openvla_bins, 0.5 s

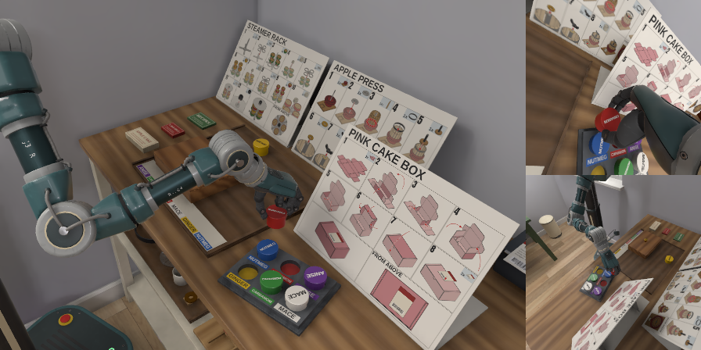R 31 81 1048, 0 80 60, 93 -22 29, 42, tips 15 18 124, 24 74 125, 6 75 125, -10 43 56, -22 42 51. Base. Camera 812, 1 -80 -60

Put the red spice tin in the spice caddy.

146 172 88 128 134 133 71 128 128 128 128 128 128 128 128 128 128 128 128 128 128 128 128 128 128
